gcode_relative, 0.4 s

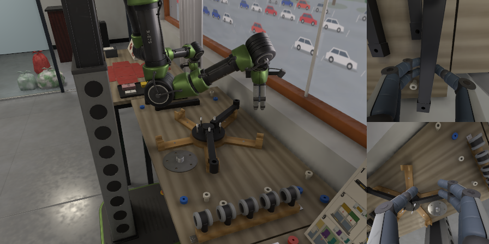R 450 -298 292, 11 0 -99, -50 -87 -6, 40, tips 0 -29 145, 12 28 147, -12 28 146. L 462 453 89, -2 0 -100, 15 99 0, 21, tips 0 19 144, 12 -19 147, -12 -19 147. Base. Camera -82 -1074 740, 25 83 -50, 95 -31 -3

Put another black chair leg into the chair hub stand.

T1 G91 G1 X-0.4 Y-0.5 Z0.0 A0.0 B0.0 C0.0 S39.5
T2 G91 G1 X-43.1 Y-99.9 Z23.3 A-1.1 B0.8 C-18.4 S6.3
